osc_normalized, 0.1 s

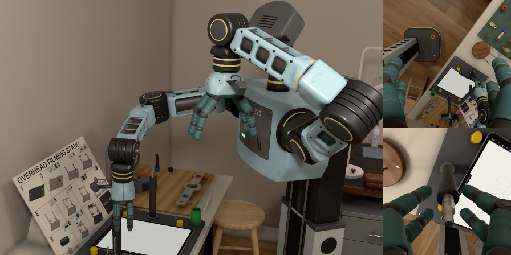R 486 -50 156, 0 -1 -100, -15 -99 0, 37, tips 18 -27 131, 19 27 131, -19 26 131, -19 -26 131. L 312 236 512, 0 0 -100, 100 0 0, 112, tips 19 66 131, 19 -66 131, -19 -66 131, -19 66 131. Base. Camera 695 1155 820, -31 -91 -29, -95 31 4

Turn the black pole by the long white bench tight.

[0.007, -0.024, 0.000, -0.003, 0.001, 0.328, 0.33, 0.000, 0.000, 0.000, 0.000, 0.000, 0.000, 0.000, 0.000, 0.000, 0.000, 0.000, 0.000, 0.000, 0.000, 0.000, 0.000, 0.000, 0.000, -1.00, 0.000, 0.000, 0.000, 0.000, 0.000, 0.000, 0.000, 0.000, 0.000, 0.000, 0.000, 0.000, 0.000, 0.000, 0.000]
